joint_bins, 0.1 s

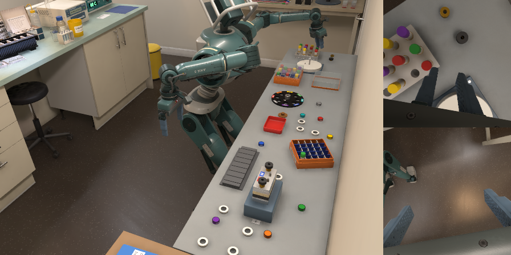R joints 121 27 69 110 62 86 40, 57 -590 192, 0 0 -100, 0 -100 0, 110. L joints 103 91 -97 80 78 -81 34, 399 664 106, 22 22 -95, 71 -71 0, 29. Torso joints 344. Base. Camera 652 -1550 915, -39 74 -55, 90 44 -5

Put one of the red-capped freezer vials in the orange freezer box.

128 128 128 128 128 128 128 255 128 128 128 128 128 128 128 67 128 128 133 129
